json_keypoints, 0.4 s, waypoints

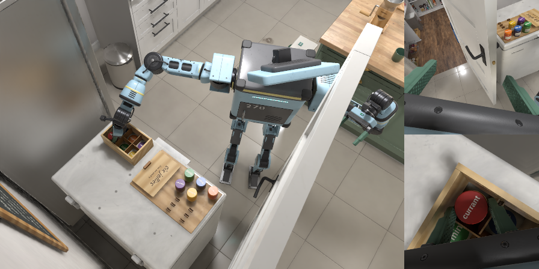R 282 -780 923, 12 -37 -92, -96 -29 -1, 54. L 268 338 1285, 67 -55 -50, -74 -54 -39, 110. Base. Camera 1090 -185 2589, -48 -6 -88, -17 98 2
{"right": {"points": [267.4, -735.2, 1033.3, 317.1, -769.4, 923.1, 246.1, -790.8, 922.7]}, "left": {"points": [188.2, 404.5, 1344.8, 220.3, 303.1, 1259.3, 316.6, 373.8, 1310.5]}, "base": [0.0, 0.0, 0.000]}

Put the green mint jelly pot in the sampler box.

{"right": {"points": [263.5, -716.2, 1097.5, 313.5, -750.0, 987.4, 242.7, -772.0, 986.9]}, "left": {"points": [188.2, 404.4, 1344.9, 220.3, 303.0, 1259.3, 316.6, 373.7, 1310.6]}, "base": [-0.1, -0.1, 0.000]}
